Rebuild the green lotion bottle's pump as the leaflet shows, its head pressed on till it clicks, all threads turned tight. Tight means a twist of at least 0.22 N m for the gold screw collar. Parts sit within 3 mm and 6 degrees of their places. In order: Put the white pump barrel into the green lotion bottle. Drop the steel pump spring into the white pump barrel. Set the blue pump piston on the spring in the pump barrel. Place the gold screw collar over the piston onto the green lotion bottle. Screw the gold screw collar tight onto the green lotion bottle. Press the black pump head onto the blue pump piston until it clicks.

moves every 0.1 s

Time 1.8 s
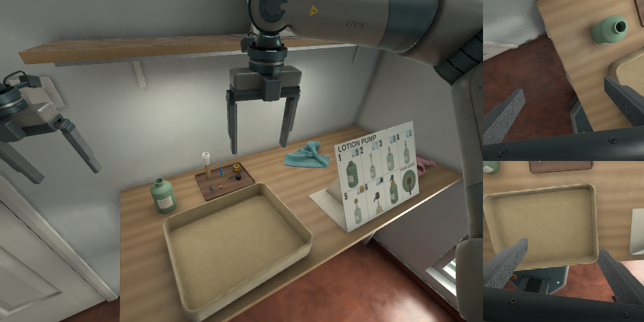C536 R510565351498600506597500524102e595509334 L392582344511599511598487516128e349528263 E486536

R462525554516500504500e471510516 L509527505524515483500
R459526558517500504490e469511516 L513529507526516485500
R459527560518500505500e468514517 L519530509528517488500
R459527561518500505489e467516517 L523532511529517492500
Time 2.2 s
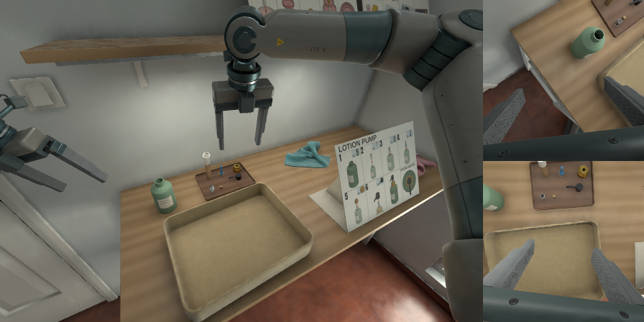C536 R499572367496598520597500523092e586511339 L395589347528591530596472496128e340539251 E486536

R458527561519500505500 L529534515530517496500
R459527560519500505490 L534537517530517499500
R459528560519500505500 L539540521530517503500
R459528560519500505490 L543542524530516505500
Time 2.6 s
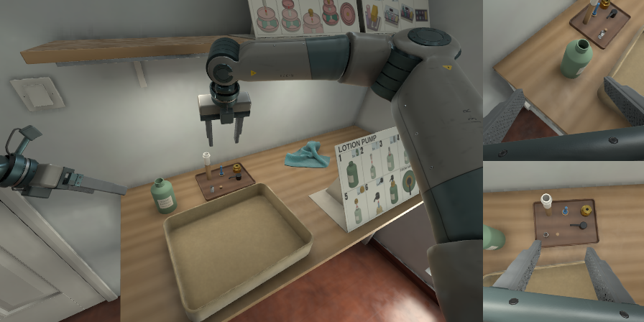C536 R484582388491591540597500523061e576517344 L405603354538576553592477468128e337550244 E486536

R459530559519499505500 L546543527530515507500
R460531558518499505490 L546542527528514508500e507532524
R461532556518499505500 L540536524523511506500e508531525
R464532552517500505497e464530510 L533528519518508504500e509528521
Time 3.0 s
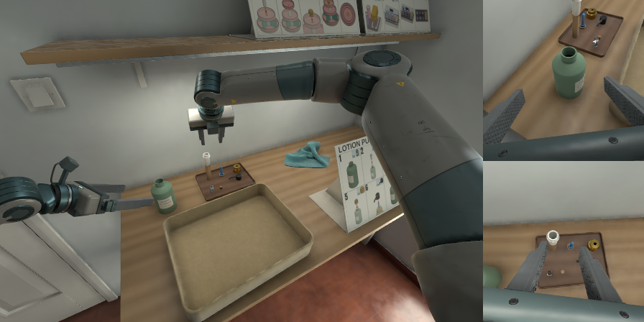C536 R472592406487582556597500523048e565525349 L418616362541562567587495451128e338559250 E486536

R470529543514500504500 L521519511511505502500
R478524532511500503500
R487515519
L503500500
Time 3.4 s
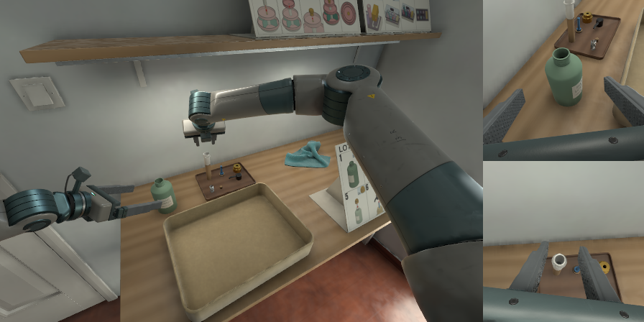C536 R465599416485575564597500523048e556532351 L421619364543558570585500448128e339564252 E486536

hold
hold
hold
hold
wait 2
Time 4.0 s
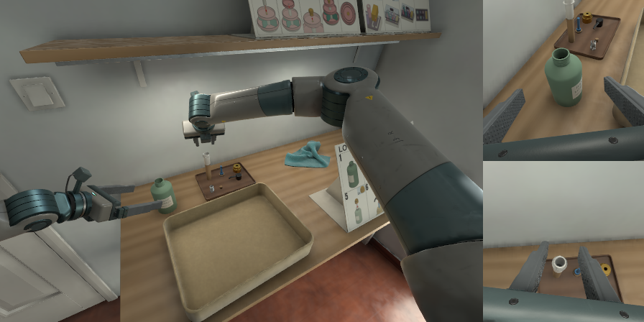C536 R464600417485575565597500523048e556533351 L422619364543558570585500448128e339564253 E486536

R502498499 L502498499
hold
R502497499
L502498499
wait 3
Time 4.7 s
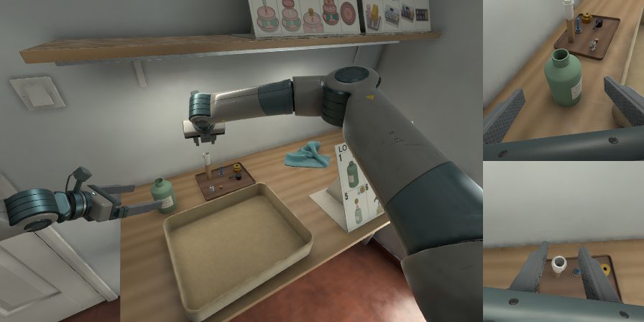C536 R465599417485575565597500523048e556533351 L422619364543558570585500448128e339564253 E486536

L505504504
R501501499 L510510511501500500496
R501508499 L516517520
R501517499501500500496 L519522526501500500478
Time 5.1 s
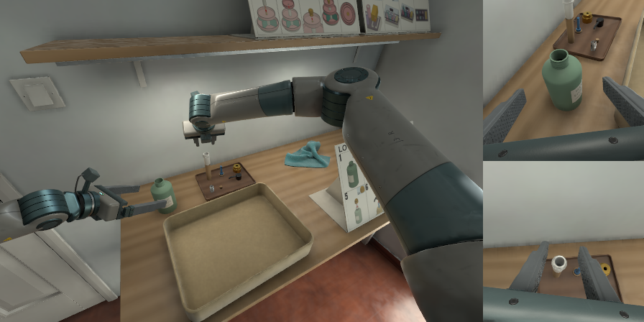C536 R465600417485575565597500523045e556533351 L425622368543557570585500448110e341566256 E486536

R500524498 L520523528
R500527498500500501492 L519523527500500501484
R500525498500500501500 L516520523
R501522498 L514516519
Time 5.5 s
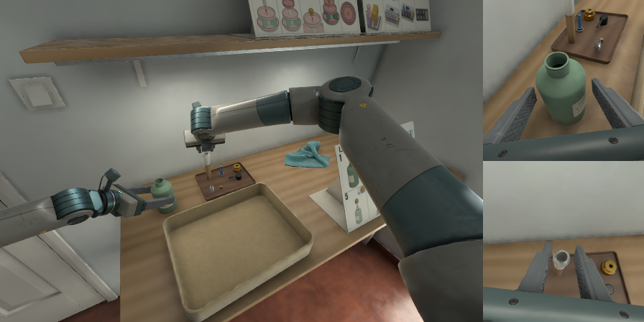C536 R464608417484574565597500523036e555537352 L430629376543557570585500447090e346572266 E486536

R501514499 L510510512
L506505506
hold
R501500499500500500483 L501499500500499500474
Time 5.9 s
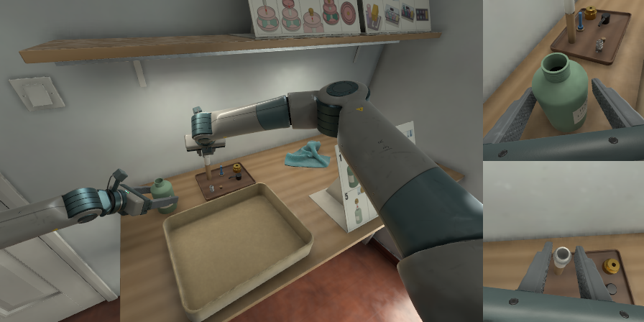C536 R464611416484574565597500523034e555540352 L432632378543557570585500448088e348574269 E486536

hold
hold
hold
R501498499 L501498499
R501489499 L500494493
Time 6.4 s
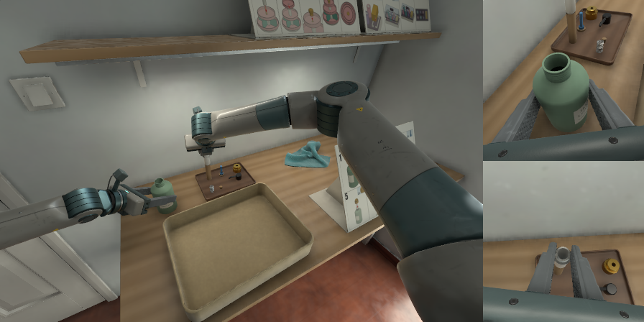C536 R464611417484574565597500523023e555540352 L431632379542558570586500448071e348574269 E486536

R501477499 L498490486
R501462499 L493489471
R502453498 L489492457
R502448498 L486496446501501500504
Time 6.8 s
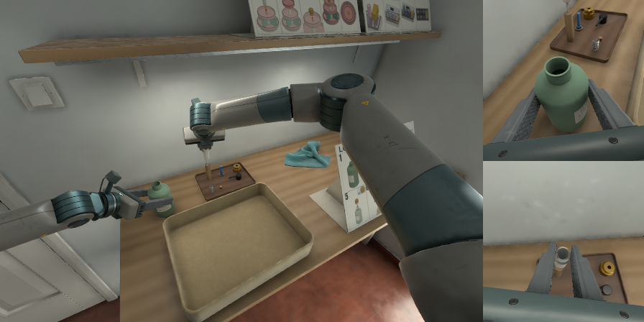C536 R464603416484574565597500523023e556535351 L430629372542557570586501448072e345573263 E486536

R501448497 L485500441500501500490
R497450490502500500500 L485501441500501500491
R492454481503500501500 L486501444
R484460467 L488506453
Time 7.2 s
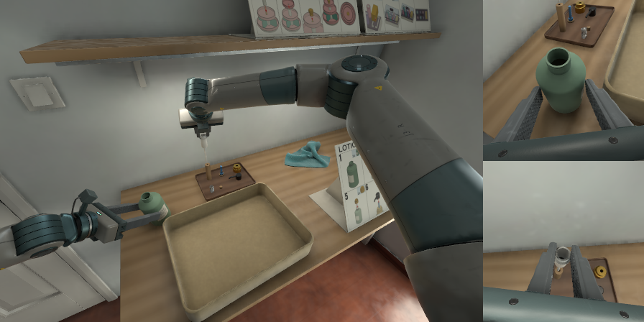C536 R464589415484574566597500523023e556526349 L425628357542557571585501448070e338573247 E486536

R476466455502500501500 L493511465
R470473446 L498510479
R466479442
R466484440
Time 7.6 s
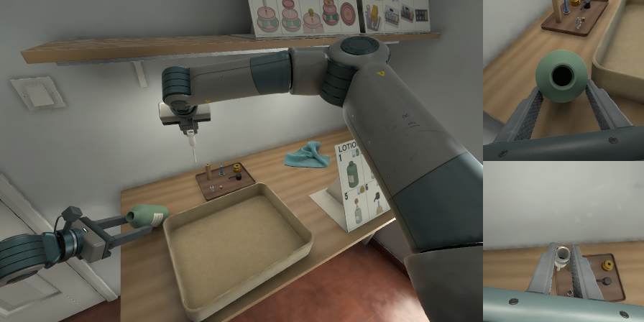C536 R455578400484572567597501523023e551519347 L422631346542557571586501448068e337573239 E486536

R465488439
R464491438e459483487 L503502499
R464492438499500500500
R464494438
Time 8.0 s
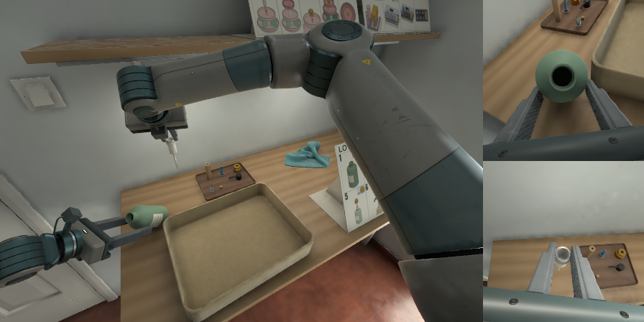C536 R443575381484572567597501523023e539514343 L422631346542557571586501448068e337573238 E486536

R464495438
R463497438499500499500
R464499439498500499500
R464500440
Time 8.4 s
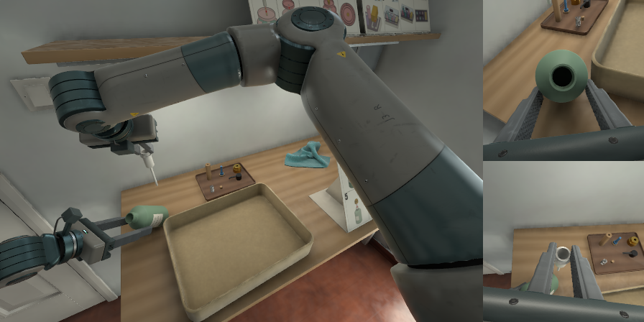C536 R431574363484573567597500523023e524510337 L422631346542557571586501448068e337574238 E486536

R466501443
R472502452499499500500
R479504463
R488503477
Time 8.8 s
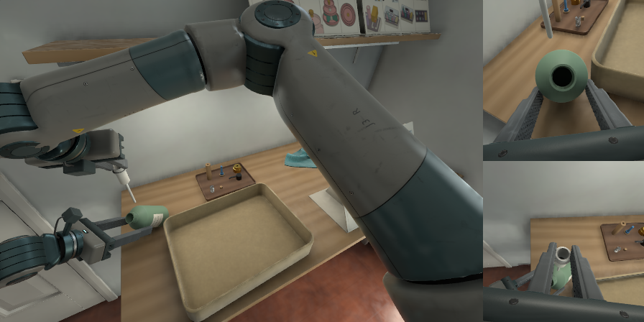C536 R422575347484574566597500523023e511509331 L422631346542557571586501448068e337574239 E486536

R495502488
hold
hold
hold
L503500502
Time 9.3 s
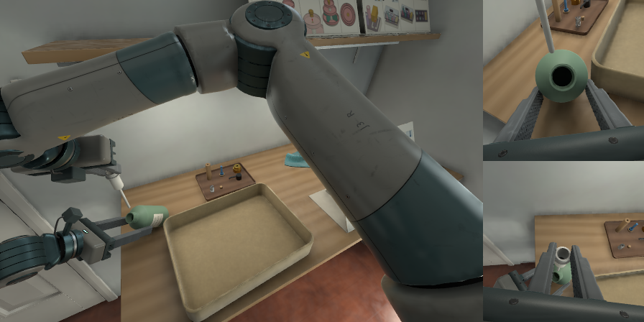C536 R420576344484574565597500524023e509509330 L422631346542557571586501448068e337574239 E486536

L504498504500500500500
L506497508
L507496511
L508496514
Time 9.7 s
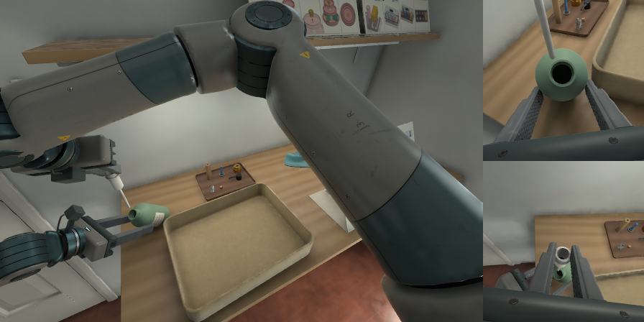C536 R420576344484574565597500524023e509509330 L423631348542557571586502448068e337574241 E486536

L508496517e503497519
L509497518
L509498518
L509499518
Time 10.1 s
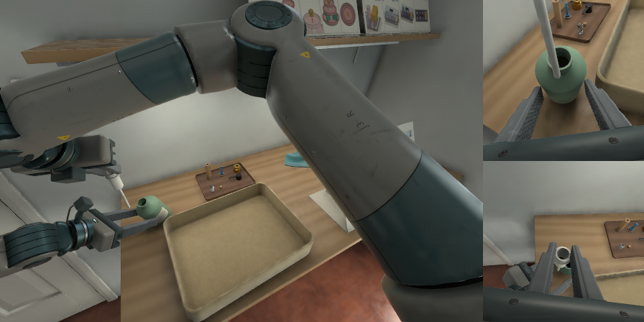C536 R420576344484574565597500524023e509509330 L425630352542557571585501448067e339573246 E486536

L508500516
L507501514
L505501511
L505500508
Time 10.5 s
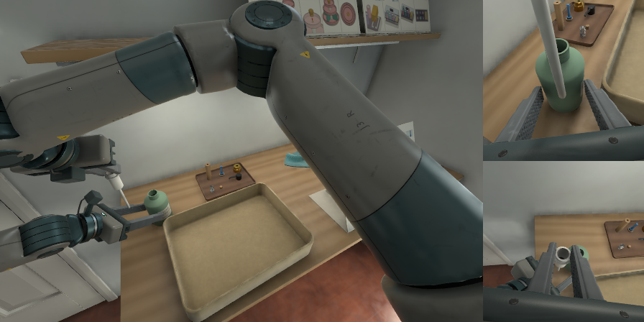C536 R420576344484574565597500524023e509509330 L427630358542557571586501448067e340574251 E486536

L504500505
hold
hold
hold
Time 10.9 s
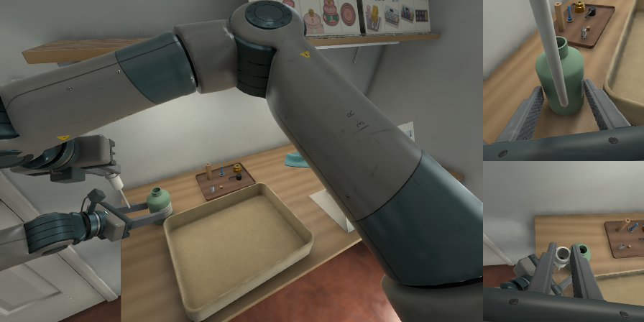C536 R420576344484574565597500524023e509509330 L428630359542557571586501448066e341575253 E486536

L502500500500500500515
hold
hold
hold
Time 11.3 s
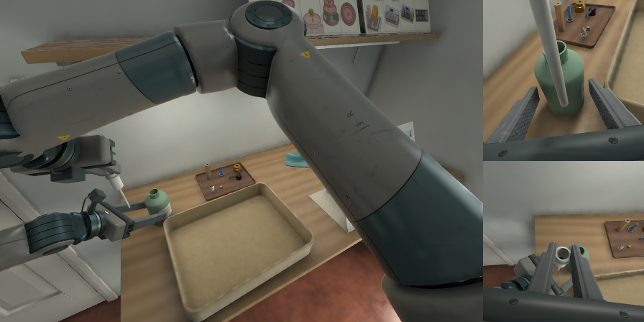C536 R420576344484574565597500524023e509509330 L428630359542557571586501448081e341575253 E486536

L502499501
L506501507
L510502514499500500500
L513503519499500499500
L513503521
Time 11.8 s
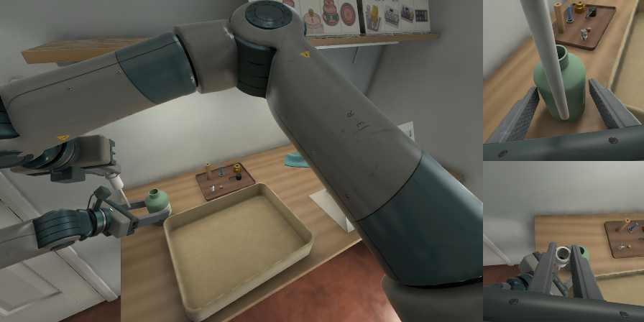C536 R420576344484574565597500524023e509509330 L430631363542557570585501448081e343576257 E486536

L510502515
hold
hold
L502499500500500500480
